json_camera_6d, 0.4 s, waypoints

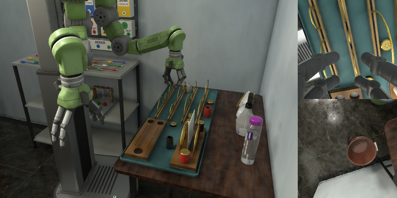R -206 91 766, 0 89 45, 61 -36 70, 126, tips 18 -74 147, 18 74 147, -18 74 147, -18 -74 147. L 130 -80 1339, 0 89 45, 84 24 -49, 27, tips 18 25 147, 18 -18 147, -18 -18 147, -18 18 147. Base. Camera 698, -1 -89 -45
{"right": {"position": [-0.206, 0.091, 0.766], "rotation": [-0.789, -0.275, 0.549, 0.614, -0.361, 0.702], "gripper": 0.126, "thumb": [0.018, -0.074, 0.147], "index": [0.018, 0.074, 0.147], "middle": [-0.018, 0.074, 0.147], "ring": [-0.018, -0.074, 0.147]}, "left": {"position": [0.130, -0.080, 1.339], "rotation": [0.545, -0.379, 0.748, 0.838, 0.242, -0.489], "gripper": 0.027, "thumb": [0.018, 0.025, 0.147], "index": [0.018, -0.018, 0.147], "middle": [-0.018, -0.018, 0.147], "ring": [-0.018, 0.018, 0.147]}, "base": [0.000, 0.000, 0.000]}

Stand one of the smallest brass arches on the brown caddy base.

{"right": {"position": [-0.205, 0.092, 0.766], "rotation": [-0.789, -0.276, 0.548, 0.614, -0.361, 0.702], "gripper": 0.126, "thumb": [0.018, -0.074, 0.147], "index": [0.018, 0.074, 0.147], "middle": [-0.018, 0.074, 0.147], "ring": [-0.018, -0.074, 0.147]}, "left": {"position": [0.143, -0.080, 1.356], "rotation": [0.330, -0.427, 0.842, 0.944, 0.144, -0.297], "gripper": 0.014, "thumb": [0.018, 0.016, 0.146], "index": [0.018, -0.013, 0.146], "middle": [-0.018, -0.013, 0.146], "ring": [-0.018, 0.013, 0.146]}, "base": [0.000, 0.000, 0.000]}
